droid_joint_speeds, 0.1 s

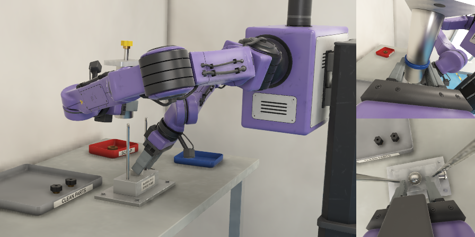R joints 78 -3 75 97 -108 -102 135, 430 129 898, 57 4 -82, 8 -100 0, 50. L joints 110 84 53 111 13 -67 93, 442 207 1080, 7 -98 -17, -100 -7 -1, 50. Torso joints 801. Base. Camera -411 1482 1348, 47 -86 -19, -88 -48 3

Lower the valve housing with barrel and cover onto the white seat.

[0.11, 0.31, -0.03, 0.55, 0.37, -0.52, 0.82, 0.46, -0.10, -0.40, 0.04, 0.20, 0.07, 0.64, -0.34, 0.58, 0.001, 0.000, 0.000, 0.00]
